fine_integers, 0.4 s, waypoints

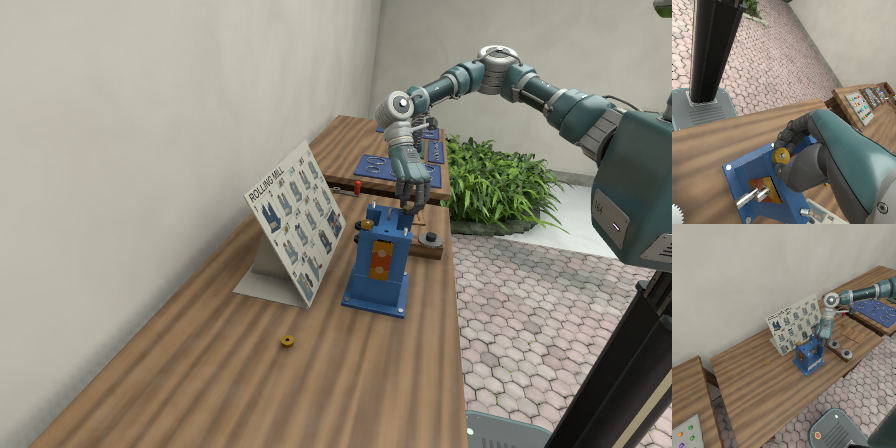R 446 -119 980, 0 1 -100, -59 81 0, 15, tips 10 32 123, 25 61 124, 6 64 125, -10 41 57, -22 41 51. Base. Camera 473 690 1362, 15 -86 -49, -97 -22 8
44559,-11858,98025,-9728,29826,96,1532,985,3225,12291,2487,6091,12439,571,6424,12495,-998,4095,5683,-2153,4122,5119,0,0,0

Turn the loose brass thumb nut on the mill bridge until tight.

44547,-11812,98074,-7992,30310,46,43,2319,5393,11490,2228,5153,12176,541,5028,11889,-998,4295,5583,-2122,4137,5073,11,5,1
